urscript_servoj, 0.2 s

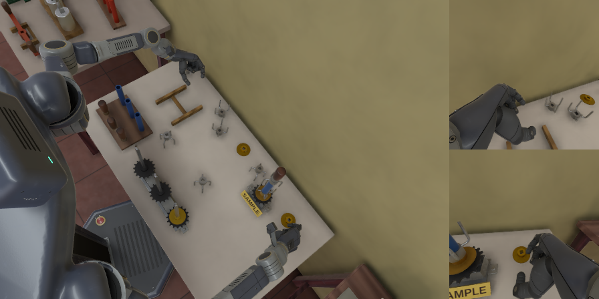R joints 45 45 -82 59 65 -28 23, 623 -170 792, 8 54 -84, 99 -14 0, 25, tips 17 19 107, 17 75 107, 6 43 74, -10 40 66, -22 39 60. L joints 88 64 -96 64 115 -43 -18, 498 462 873, 15 -55 -82, -97 -26 0, 32, tips 15 -14 125, 15 -80 125, 6 -44 75, -10 -40 66, -22 -39 59. Torso joints 620. Base. Camera 255 -243 1946, 22 33 -92, 94 -33 10
servoj([0.7935, 0.7922, -1.4267, 1.0279, 1.1408, -0.4823, 0.4089]) # right
rq_move(188) # right
set_thumb([0.017, 0.019, 0.107]) # right
set_index([0.017, 0.075, 0.107]) # right
set_middle([0.006, 0.043, 0.074]) # right
set_ring([-0.010, 0.040, 0.066]) # right
set_little([-0.022, 0.039, 0.060]) # right
servoj([1.5275, 1.1155, -1.6733, 1.1166, 2.0107, -0.7585, -0.3227]) # left
rq_move(169) # left
set_thumb([0.015, -0.014, 0.125]) # left
set_index([0.015, -0.080, 0.125]) # left
set_middle([0.006, -0.044, 0.075]) # left
set_ring([-0.010, -0.040, 0.066]) # left
set_little([-0.022, -0.039, 0.059]) # left
set_torso([0.620])
set_base([0.000, 0.000, 0.0000])

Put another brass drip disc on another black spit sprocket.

servoj([0.6929, 0.7818, -1.3439, 0.9643, 0.8598, -0.4561, 0.7410]) # right
set_thumb([0.016, 0.019, 0.106]) # right
set_middle([0.006, 0.043, 0.073]) # right
set_little([-0.021, 0.039, 0.059]) # right
rq_move(168) # left
set_thumb([0.015, -0.015, 0.125]) # left
set_ring([-0.010, -0.041, 0.066]) # left
set_little([-0.021, -0.039, 0.059]) # left
set_base([0.000, 0.000, 0.0001])
